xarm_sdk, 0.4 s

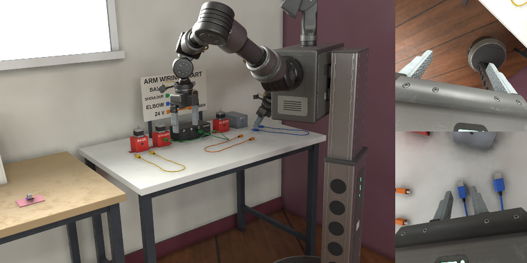R 479 -415 38, 46 5 -88, 10 -99 0, 36. L 332 467 260, 0 0 -100, 0 -100 0, 110. Base. Camera -522 1653 636, 54 -80 -26, -83 -55 -4
right.set_servo_cartesian([479.1, -414.7, 37.5, -179.8, -27.8, 5.7])
right.set_gripper_position(277)
left.set_servo_cartesian([331.7, 466.8, 260.1, 180.0, 0.0, 0.0])
left.set_gripper_position(850)
base.move(0.0, 0.0, 0.0)

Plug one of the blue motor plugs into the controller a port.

right.set_servo_cartesian([480.0, -414.4, 16.2, -179.8, -27.8, 5.0])
left.set_servo_cartesian([331.8, 466.9, 260.0, 180.0, 0.0, 0.0])
